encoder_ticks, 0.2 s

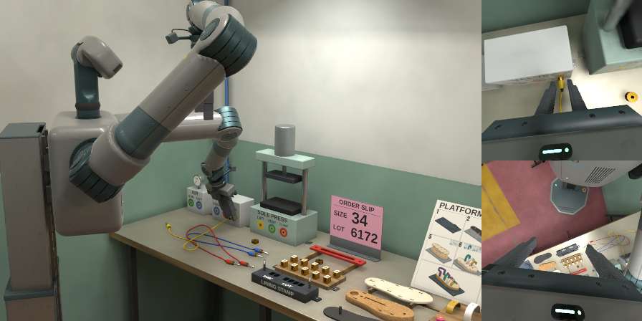R joints 137 25 -83 110 -40 98 -88, 357 -57 602, 0 0 -100, 0 100 0, 128. L joints 94 5 129 93 -60 -44 93, 594 627 53, 35 23 -91, 53 -85 -1, 29. Torso joints 759. Base. Camera 83 -1548 832, 24 94 -23, 97 -25 0
3607,2327,1106,3299,1591,3161,1046,128,3118,2109,3516,3107,1370,1552,3104,29,759,0,0,2048

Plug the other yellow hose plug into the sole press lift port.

3607,2328,1106,3299,1591,3161,1046,128,3148,2099,3505,3158,1369,1541,3098,29,759,0,0,2048
